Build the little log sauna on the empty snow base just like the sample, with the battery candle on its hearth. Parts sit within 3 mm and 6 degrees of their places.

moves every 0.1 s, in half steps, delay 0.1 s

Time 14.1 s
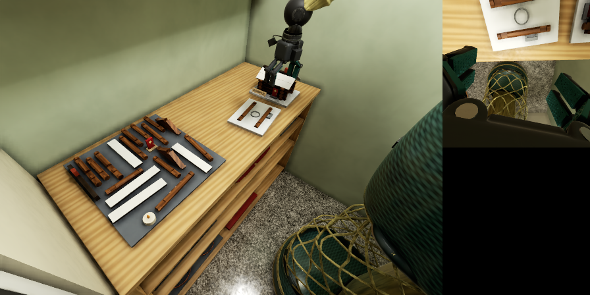C547 R561598436500600500585500553112e650463409

hold
B499500497
B495500489
B489500479
B484500468
R505496498 B479501458
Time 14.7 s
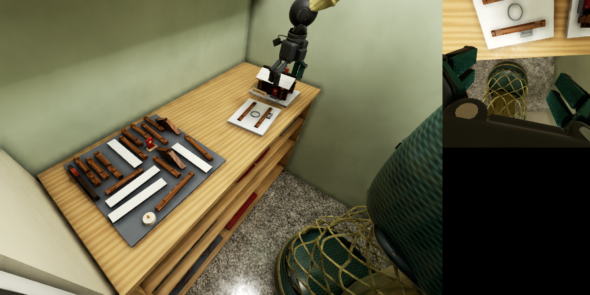C547 R568599437500600499587500549112e654463407

B474501448
B470502441
B467502434
R503498499 B464502430
B462503425
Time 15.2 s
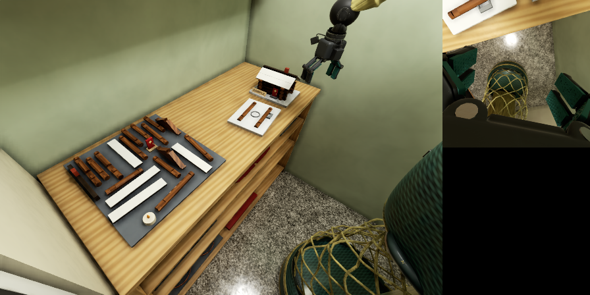C547 R605598440500600499596500529112e680463393

B461503421
B460503422
B460503423
B461503424
R498500499 B463503427
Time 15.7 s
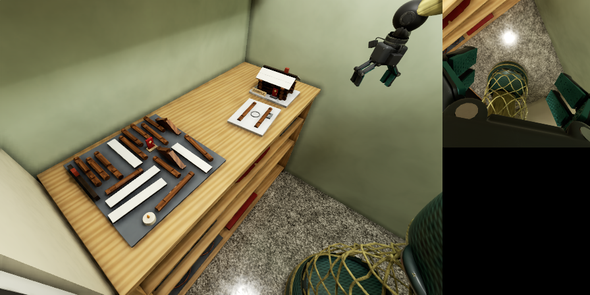C547 R654598431500600500600500500112e712463364

B465502432
B468502439
B472502445
R497500501 B476501453
B481501463
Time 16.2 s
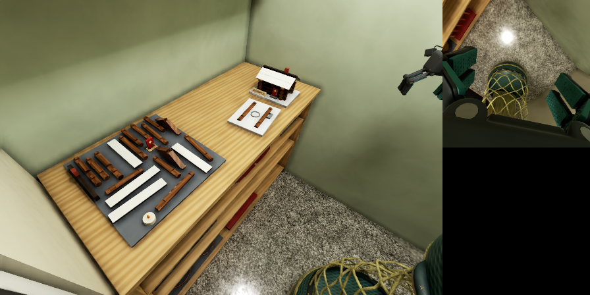C547 R692598411499600500597501475112e733463328

R496502503 B486501472
B491501483
R496500503
B500501502
B501501508
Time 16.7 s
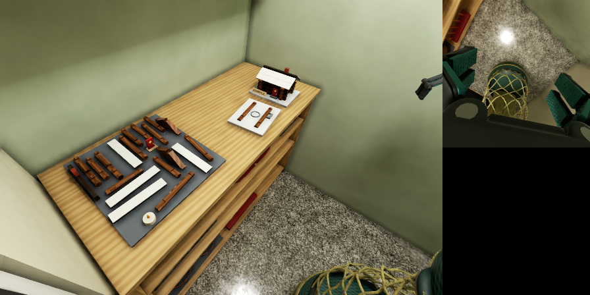C547 R698598406499600500595501470112e735463321

B500501514
B500501520
R498500499 B501501526
B501501532
B500501537
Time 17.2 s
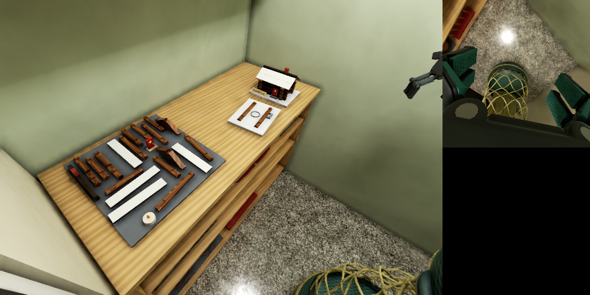C547 R687598408500600500597500477112e730463325

R498500499 B500501543
R496498498 B500501548
B499501553
B499501558
B500501563
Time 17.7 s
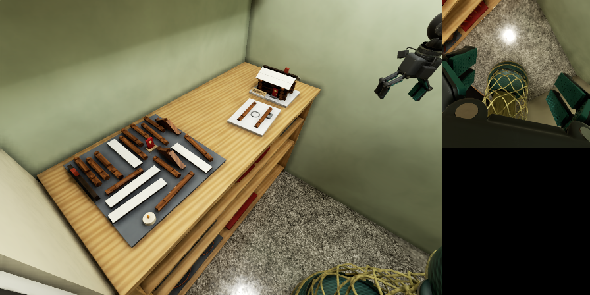C547 R655598409500600500600500497112e713463337

B500501566
R498500499 B500501569
B499501572
B499501575
B499501579
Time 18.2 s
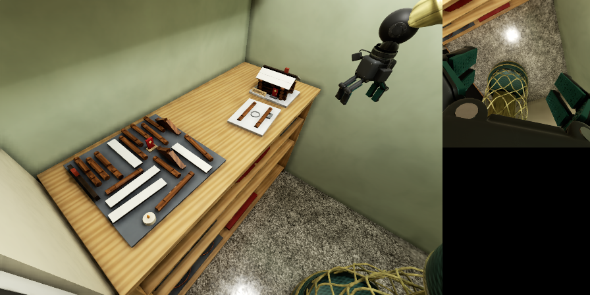C547 R618598402500600499598500520112e694463345

B499501581
B500501583
B500501584
R498500499 B499501585
B499501586
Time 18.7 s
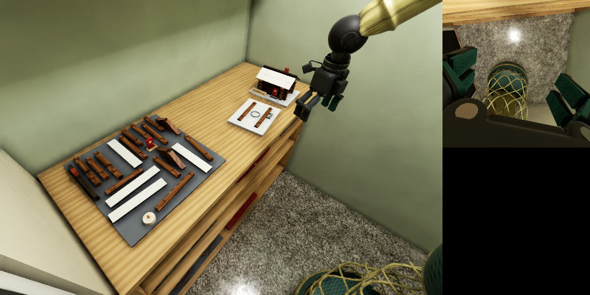C547 R573598380500600499587500549112e664463349

B499501586
B499501585
B499501585
B498501585
B498501583
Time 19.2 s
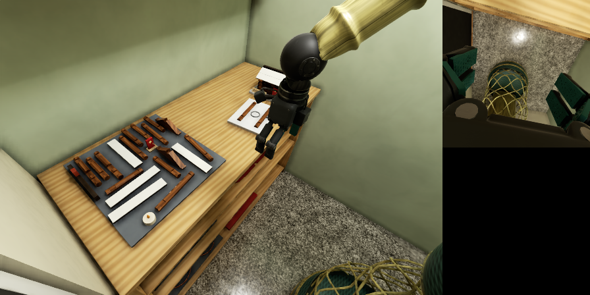C547 R537598343500600499567500574112e633463343

B499502582
B499502579
B499502575
B499502573
B499502569
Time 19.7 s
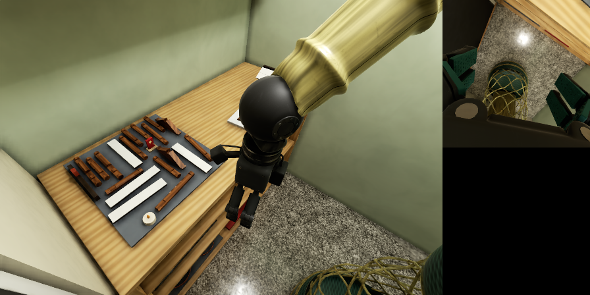C547 R516598301500600500542500591112e607463328

B499502566
B499502562
B499502558
R502498501 B499502553
B499502548
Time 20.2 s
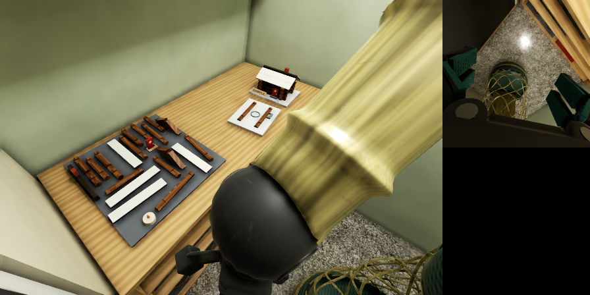C547 R508598264500600500519500598112e590463312

R501500503 B500502543
B500502538
B500502532
B500502527
B500502520
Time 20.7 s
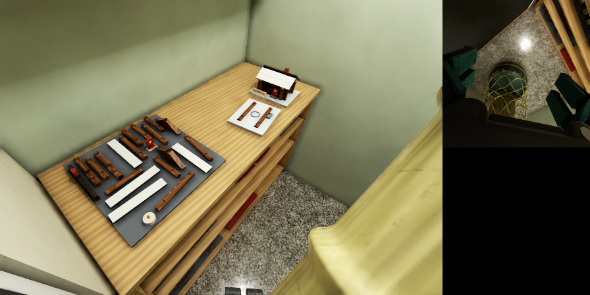C547 R508598241500600500505500600112e581463299

B500502515
R501500503 B500502509
hold
B506502494
B517502484
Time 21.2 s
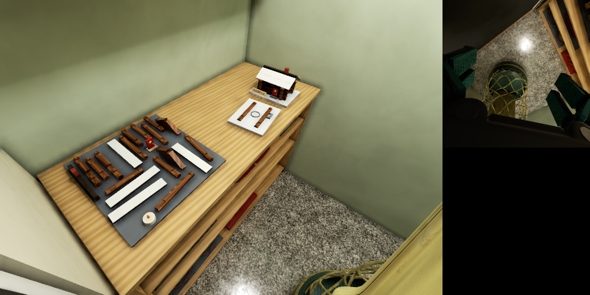C547 R508598234500600500500500600112e578463295

R494502499 B529501466
R492504503 B539500447
B548498437
R501500507 B555497430
B561496426
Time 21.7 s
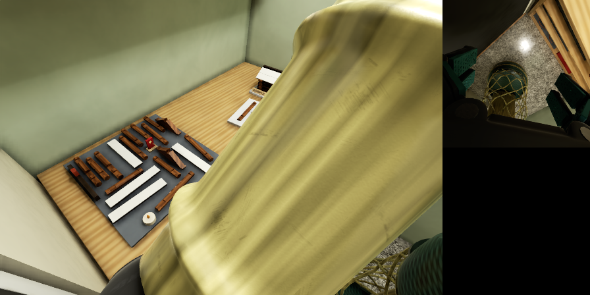C547 R486598258500600500514500599112e563463308

B565495425
B567494426
R501498503 B566494428
B562494434
B557494441
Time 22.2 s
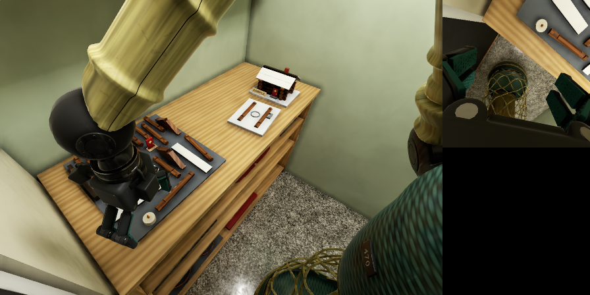C547 R460598301500600499536500593112e549463330

B550495450
B541496462
R502498496 B530497473
B519497484
R502498492
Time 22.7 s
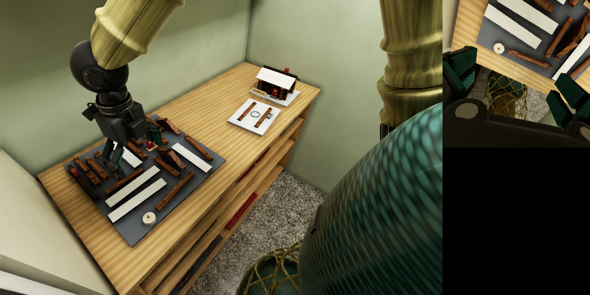C547 R448599335500600499550501586112e539463352

hold
hold
hold
hold
R494508512500500500496 B500500500
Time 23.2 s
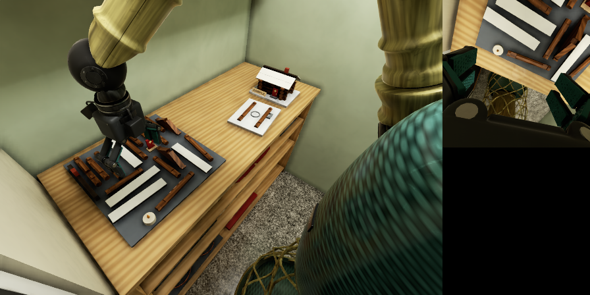C547 R448598334500600500550500587112e538463352

R483516527500502500484
R470530550500504500500
R460542569500504500483
R454548580500506500500
R453548582500506500485
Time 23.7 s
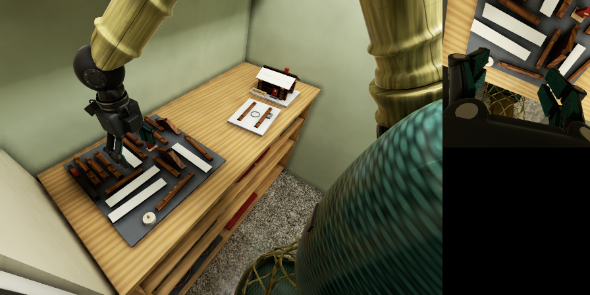C547 R441606346501600499552500585084e532468357

R453548582502506501500
R452548583501506503485e461552545
R450550582501506503500e462556548
R452550583502506501486e461558545
R452550583502504501500
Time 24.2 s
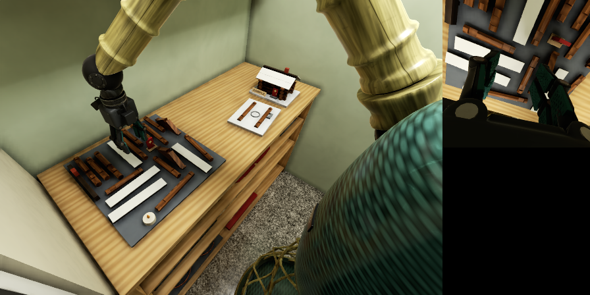C547 R427621371501600499558500582050e519486372

R452548583502504501486
R451548581501506503500
R450550582501506503486
R452550583502506501500
R453550582502506501488
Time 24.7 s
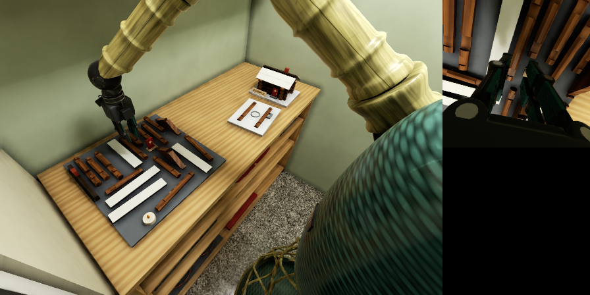C547 R415633391501600499561500579024e511500381

R457548574501506503500
R462544564501504503497
R473536543
R484524521502502501500
R495510506
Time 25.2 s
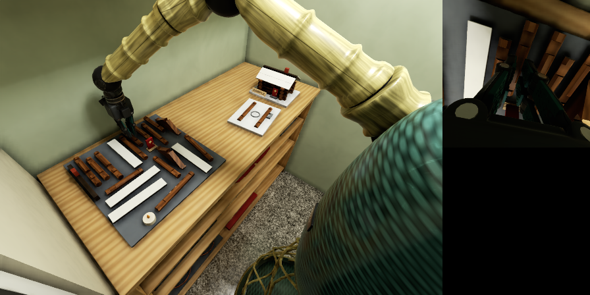C547 R405646408501600499564500577012e503520388

R500502500
hold
hold
R500508500
R503516499502500501500e501508507
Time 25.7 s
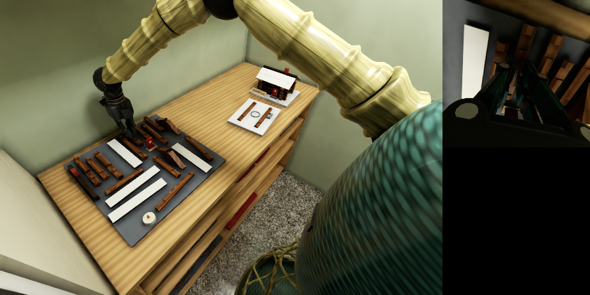C547 R405646409500600500564500576012e503520388

R503518499e500510509
R502514501e498508504
R503508504e501502503
R507500508e504498505
R507490508
